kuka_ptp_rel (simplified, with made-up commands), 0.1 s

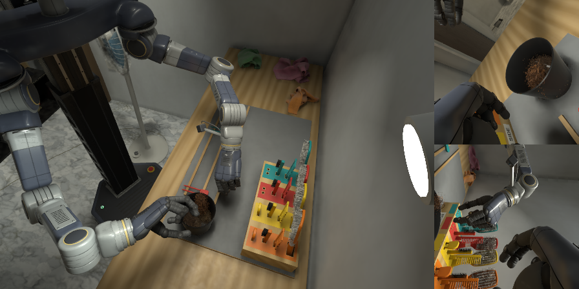R joints 28 47 -29 73 94 -74 -116, 625 -96 252, 72 51 -47, -37 86 35, 34, tips 15 22 124, 23 71 125, 6 71 125, -10 41 66, -21 39 60. L joints 37 68 -75 80 74 -60 -36, 594 102 140, 24 8 -97, -38 92 -2, 23, tips 15 -21 124, 15 -74 126, 6 -43 74, -10 -41 65, -22 -40 58. Torso joints 581. Base. Camera 815 -242 850, -40 49 -78, 75 66 4

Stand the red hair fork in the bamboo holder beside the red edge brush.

L: PTP_REL {A1 -0.58, A2 -0.53, A3 1.12, A4 -2.38, A5 3.92, A6 -2.89, A7 -0.87}
L: GRIP(23.2)
